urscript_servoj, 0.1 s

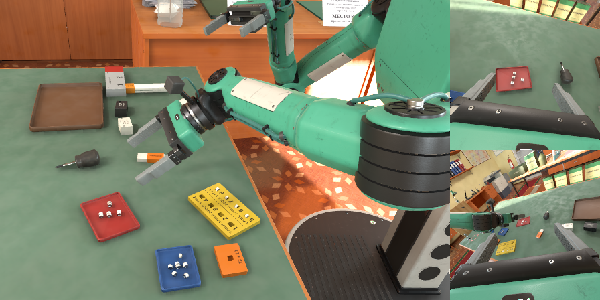R joints 32 23 -13 135 -129 76 22, 547 -104 266, 66 70 -27, 64 -72 -28, 110. L joints 96 39 -109 107 -144 73 98, 714 209 114, 77 20 -61, 25 -97 0, 110. Torso joints 474. Camera 633 820 568, -10 -82 -57, -99 6 10
servoj([0.5566, 0.4023, -0.2251, 2.3484, -2.2494, 1.3211, 0.3768]) # right
rq_move(0) # right
servoj([1.6823, 0.6819, -1.9028, 1.8616, -2.5197, 1.2812, 1.7063]) # left
rq_move(0) # left
set_torso([0.474])

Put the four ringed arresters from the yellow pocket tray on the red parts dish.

servoj([0.5556, 0.4023, -0.2259, 2.3476, -2.2500, 1.3212, 0.3767]) # right
servoj([1.6951, 0.6903, -1.8915, 1.9028, -2.5047, 1.3175, 1.7095]) # left
